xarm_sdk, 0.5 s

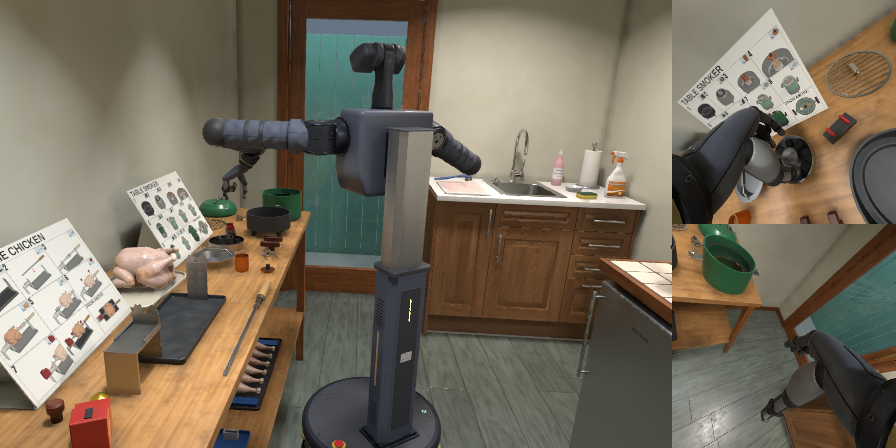R 491 -350 258, 0 0 -100, 99 17 0, 96, tips 15 -12 123, 21 106 124, 4 106 125, -13 107 122, -28 104 102. L 537 341 190, -4 -8 -100, -44 -90 8, 35, tips 15 -12 125, 15 -81 125, 7 -43 74, -10 -40 66, -22 -39 60. Base. Camera -1261 950 613, 82 -50 -27, -51 -86 4
right.set_servo_cartesian([490.7, -350.3, 258.4, 180.0, 0.0, 99.9])
right.set_gripper_position(850)
right.move_thumb(15.0, -12.1, 123.1)
right.move_index(21.1, 105.7, 124.2)
right.move_middle(4.0, 106.3, 125.3)
right.move_ring(-12.5, 106.7, 121.6)
right.move_little(-28.2, 104.4, 102.2)
left.set_servo_cartesian([537.5, 341.0, 189.9, 175.2, -0.1, -26.0])
left.set_gripper_position(312)
left.move_thumb(14.7, -12.2, 124.6)
left.move_index(14.7, -81.4, 125.2)
left.move_middle(6.6, -43.5, 74.2)
left.move_ring(-10.0, -40.1, 66.1)
left.move_little(-21.7, -39.0, 59.6)
base.move(0.0, 0.0, 0.0)

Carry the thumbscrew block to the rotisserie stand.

right.set_servo_cartesian([490.6, -350.4, 258.7, 180.0, 0.0, 99.9])
right.move_thumb(14.9, -12.0, 123.1)
right.move_ring(-12.6, 106.7, 121.6)
left.set_servo_cartesian([621.8, 327.3, 126.4, 175.0, 0.4, -13.2])
left.move_thumb(14.8, -12.5, 124.6)
left.move_index(14.7, -81.5, 125.2)
left.move_middle(6.1, -43.5, 74.0)
left.move_ring(-10.0, -40.0, 66.1)
left.move_little(-21.5, -39.1, 59.1)
